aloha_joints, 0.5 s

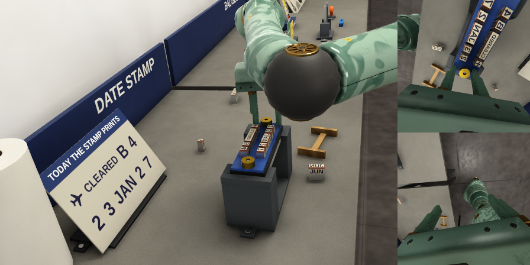R joints 141 39 -105 104 -94 120 -115, 388 -181 363, 0 -1 -100, -71 -71 1, 110. L joints 81 89 -73 125 130 -114 -149, 330 406 146, -1 0 -100, 69 73 -1, 36. Torso joints 397. Base. Camera -256 892 535, 78 -42 -47, -54 -83 -14
[1.413, 1.554, -1.272, 2.189, 2.268, -1.995, -2.604, 0.32, 2.457, 0.689, -1.839, 1.808, -1.636, 2.100, -2.001, 1.00, 0.397, 0.000, 0.000, 0.000]

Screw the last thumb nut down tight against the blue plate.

[1.424, 1.549, -1.248, 2.186, 2.311, -2.045, -2.358, 0.32, 2.457, 0.688, -1.839, 1.808, -1.636, 2.100, -2.000, 1.00, 0.397, 0.000, 0.000, 0.000]
